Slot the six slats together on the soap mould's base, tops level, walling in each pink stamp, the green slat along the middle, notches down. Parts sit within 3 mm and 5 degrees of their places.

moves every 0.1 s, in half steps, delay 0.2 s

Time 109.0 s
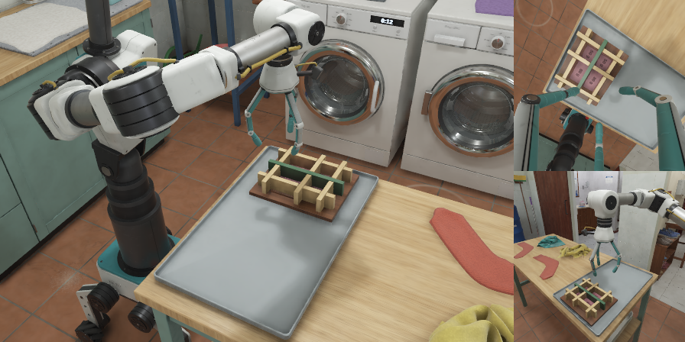C539 R508668491501600500454501411089t500449700i544525700m455525700e450599422

hold
hold
hold
hold
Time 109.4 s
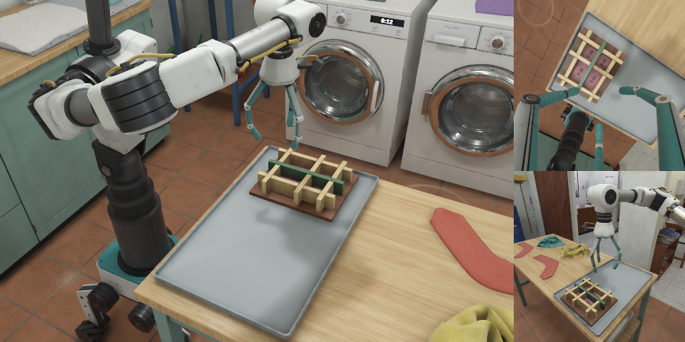C539 R508665491500600500454500411089t500449700i544525699m455525700e450598423

hold
hold
hold
hold
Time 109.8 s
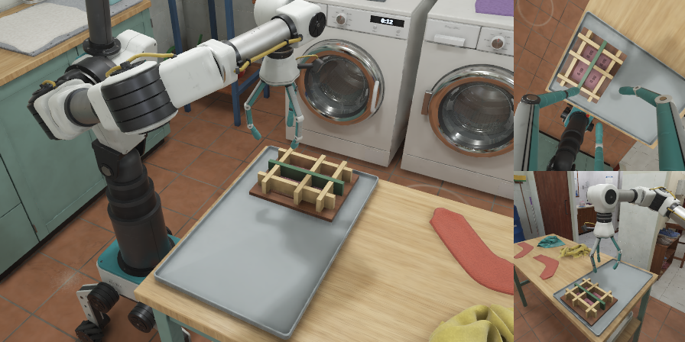C539 R508665491500600500454500411089t500449700i544525699m455525700e450598423

hold
hold
hold
hold
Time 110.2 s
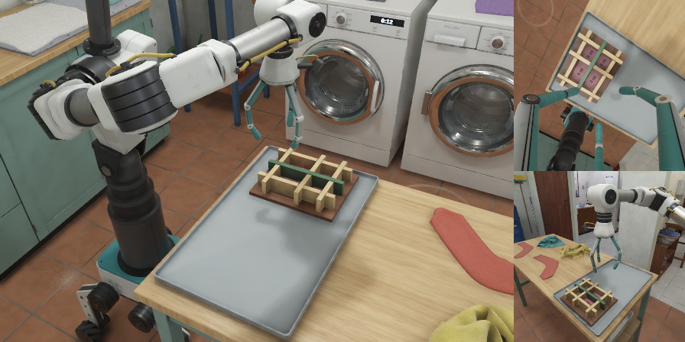C539 R508665491500600500454500411089t500449700i544525699m455525700e450598423

done
